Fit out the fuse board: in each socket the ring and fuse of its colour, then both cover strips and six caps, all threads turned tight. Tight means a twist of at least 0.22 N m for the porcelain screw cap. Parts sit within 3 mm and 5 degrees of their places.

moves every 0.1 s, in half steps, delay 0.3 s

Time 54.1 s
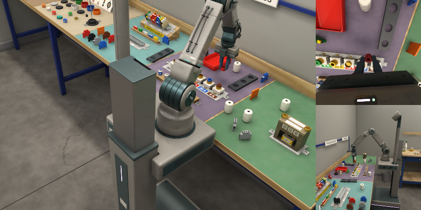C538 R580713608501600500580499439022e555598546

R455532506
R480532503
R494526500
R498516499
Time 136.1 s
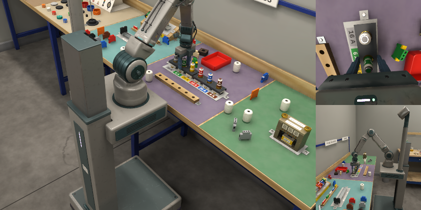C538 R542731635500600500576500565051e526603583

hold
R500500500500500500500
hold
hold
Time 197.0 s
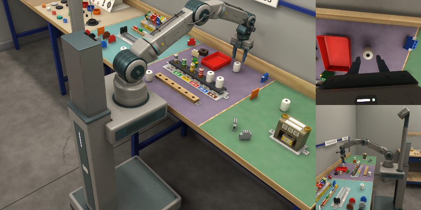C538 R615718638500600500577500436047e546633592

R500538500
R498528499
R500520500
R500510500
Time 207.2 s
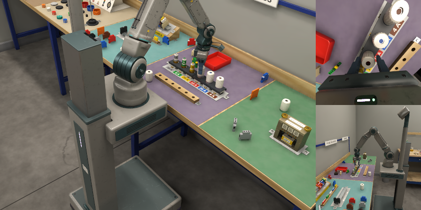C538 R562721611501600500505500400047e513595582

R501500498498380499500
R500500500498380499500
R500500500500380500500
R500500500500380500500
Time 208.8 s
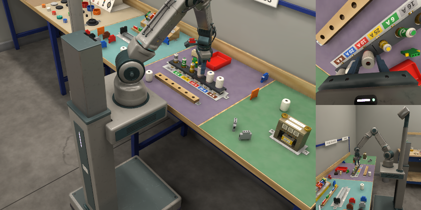C538 R562721611500600499452501588047e535600556

R498500499500474500500
hold
R500500500
R500500500500510500484
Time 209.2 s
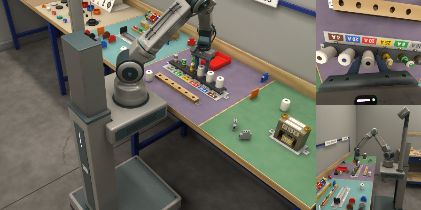C538 R562721611501600500420501560047e539602551

R500500500500550500500
R499500502501594502500
R499500502501618502500
R499500502502622501492
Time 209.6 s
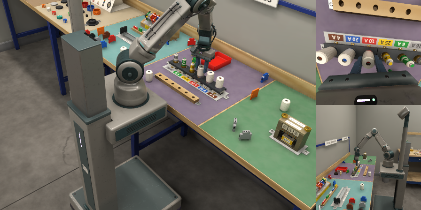C538 R562721611501600500430501571036e538601552

R500500500500620500500
R500500500501620502500
R500502500501620502500
R500502500502620501500
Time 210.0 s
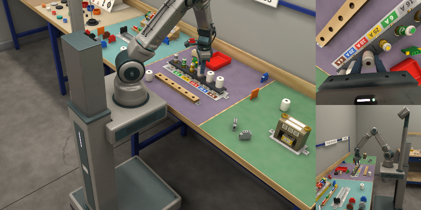C538 R562721611501600500521500598036e531598560

R500502500500620500500
R498502499502622501500
R498502499502622501500
R498502499500620500500
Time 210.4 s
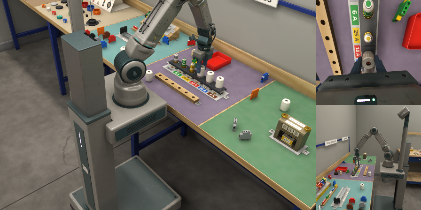C538 R562721611500600500584500554036e526596566

R499502498499620502500
R499502498501620502500
R499502498502620501500
R498502499499620502500
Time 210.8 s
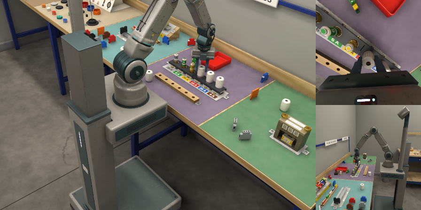C538 R562721611500600500591500458036e520595573

R498502499499620502500
R498502499502620501500
R498502499502620501500
R498502499502620501500
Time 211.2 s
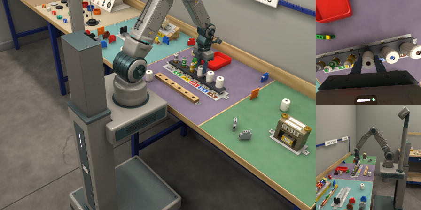C538 R562721611501600500534499406036e515595579

R498502499502620501500
R498502499502620501500
R498502499502620501500
R498502499502620499500
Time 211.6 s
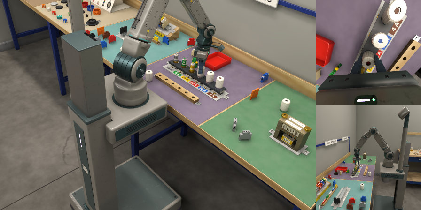C538 R562721611500600499439499421036e510596586

R498502499502620499500
R498502499502620499500
R498502499501622498500
R500504500501622498500
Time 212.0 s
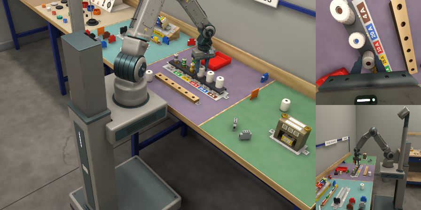C538 R562721611500600500400500498036e504599593

R501504498501620498500
R501504498501612498500
R501502498501570498500
R501502498500526500500
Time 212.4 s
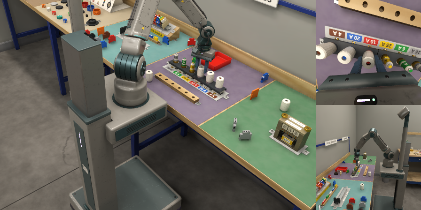C538 R562721611500600500428500570036e499603601

hold
hold
R501502498498450499511
R501502498498400499500
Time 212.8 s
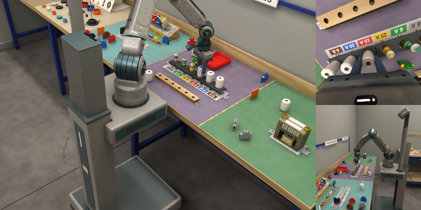C538 R562721611500600500454500589036e496605604

R500502500498380499500
R500500500500378500500
R500500500500378500500
R500500500500380500500
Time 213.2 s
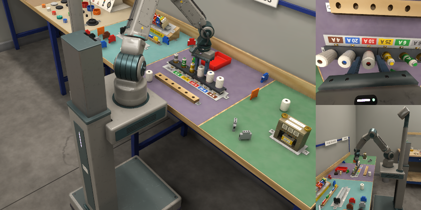C538 R562722611501600500408501539047e500602599

R500498500498380499500
R500498500498380499500
R500500500499380502500
R500500500499380502500
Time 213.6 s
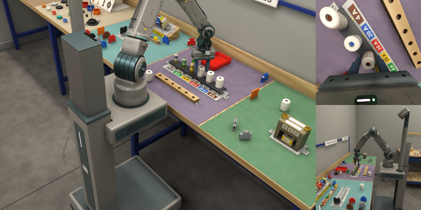C538 R562722611501600500412501452047e506598591

R500500500500380500500
R500500500500380500500
R500500500500380500500
R500498500500380500500
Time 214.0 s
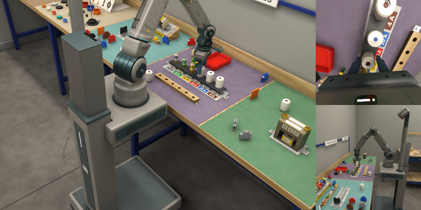C538 R562722611500600500472500404047e512596584

R498498499500380500500
R500500500501380498500
R500502500501380498500
R500500500498380499500
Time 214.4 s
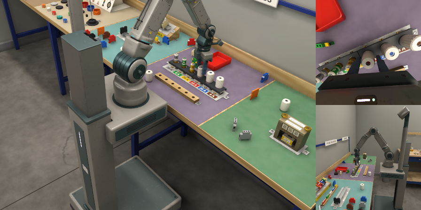C538 R562721611500600500566500425047e517595577

R500500500498380499500
R499500502500380500500
R500500500500380500500
R500498500501380498500
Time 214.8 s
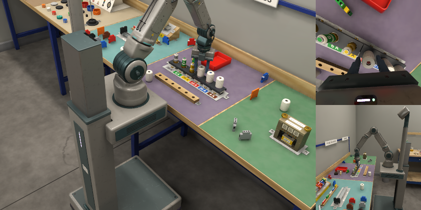C538 R562722611500600500600500494047e523595571

R500500500501380498500
R498500499500380500500
R500500500500380500500e524508474
R500500500501380498500
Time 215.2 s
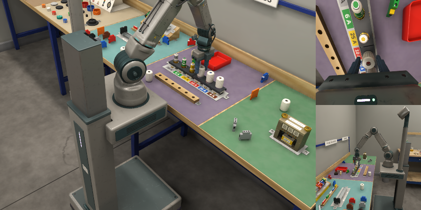C538 R562722611500600500567500574047e528597564

R500500500501380498500
R500500500501380498500
R500500500501380498500
R498500499498388499500
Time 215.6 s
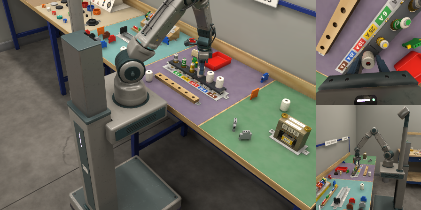C538 R562722611500600500484500599047e534599558

R500500500498430499500
R502500501500474500500
hold
hold
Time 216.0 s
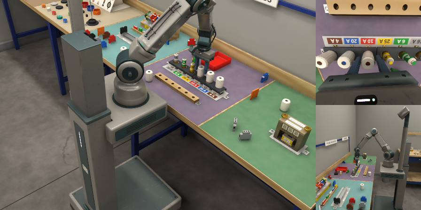C538 R562722611500600500420501560047e539602552

R500500500500550500484
R498500499500598500500
R498500501502618501500
R498500501501618502500
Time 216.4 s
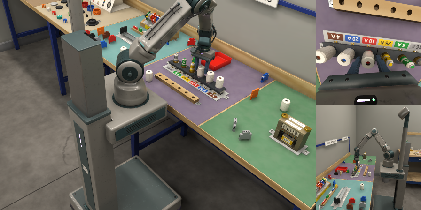C538 R562722611500600500437501577036e538602553

R498500499501618502500
R498500499499618502492
R498500499500618500500
R498500499500618500500
